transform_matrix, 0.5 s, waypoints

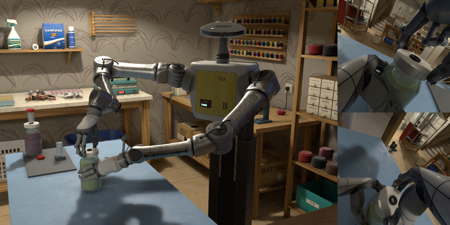R 663 -311 171, -1 0 -100, 99 12 -1, 66, tips 12 10 134, 26 92 135, 7 91 135, -11 46 60. L 664 -310 82, -7 -86 -50, -100 8 0, 79, tips 11 -2 134, 25 -97 136, 7 -99 135, -11 -97 131. Base. Camera 1655 758 674, -81 -54 -23, -56 83 0
right matrix: -0.123 0.992 -0.009 0.663 0.992 0.123 -0.001 -0.311 0.000 -0.009 -1.000 0.171; gripper: 0.066; thumb: 0.012 0.010 0.134; index: 0.026 0.092 0.135; middle: 0.007 0.091 0.135; ring: -0.011 0.046 0.060
left matrix: -0.039 -0.997 -0.068 0.664 -0.497 0.078 -0.864 -0.310 0.867 -0.001 -0.499 0.082; gripper: 0.079; thumb: 0.011 -0.002 0.134; index: 0.025 -0.097 0.136; middle: 0.007 -0.099 0.135; ring: -0.011 -0.097 0.131
base: 0.000 0.000 0.000

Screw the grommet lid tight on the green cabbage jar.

right matrix: 0.794 0.608 -0.001 0.663 0.608 -0.794 0.004 -0.308 0.001 -0.004 -1.000 0.170; gripper: 0.051; thumb: 0.015 0.046 0.127; index: 0.024 0.072 0.133; middle: 0.007 0.073 0.132
left matrix: -0.037 -0.996 -0.076 0.664 -0.499 0.084 -0.863 -0.310 0.866 0.006 -0.500 0.081; gripper: 0.064; thumb: 0.010 -0.033 0.132; index: 0.024 -0.081 0.135; middle: 0.007 -0.090 0.135; ring: -0.011 -0.094 0.132
